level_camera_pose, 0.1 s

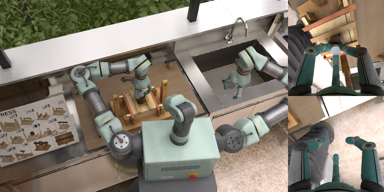R 446 1044 760, 0 100 0, 86 0 -51, 59, tips 0 -38 146, 32 18 146, -33 19 146. L -15 1157 826, -1 100 1, -49 -1 87, 26, tips 0 19 147, 19 -11 147, -19 -11 147. Base. Camera 1352, 0 82 57, 100 0 0
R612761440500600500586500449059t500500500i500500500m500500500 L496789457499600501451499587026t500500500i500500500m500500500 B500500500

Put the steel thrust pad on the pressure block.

Rt500501500i499499500 L496789456500600501451499587011t500493498i493504497m507505497
